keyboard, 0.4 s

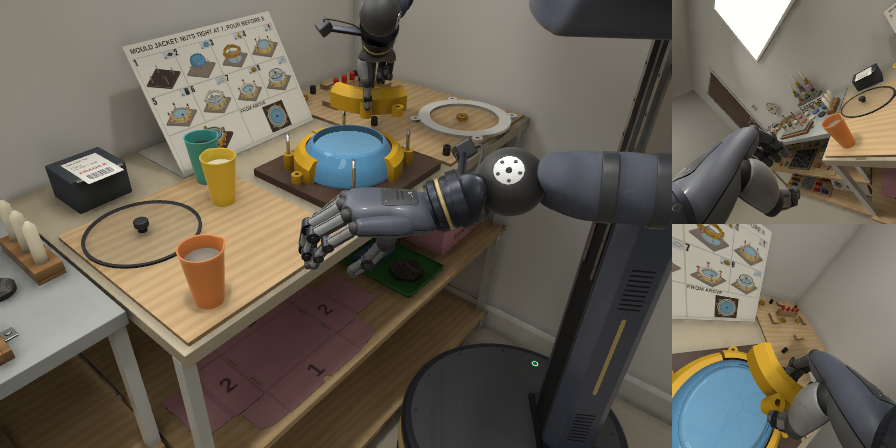R 64 425 1097, 0 100 0, 3 0 100, 34, tips 16 19 124, 24 69 125, 7 66 125, -10 43 56, -22 42 51. L -4 403 519, -50 87 1, 87 50 -2, 44, tips 15 -18 124, 21 -76 125, 4 -77 125, -12 -77 121, -27 -78 109. Base. Camera 1396, 0 56 83, 100 1 0

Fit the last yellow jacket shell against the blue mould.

R> a22 r14 s90 q6 x15
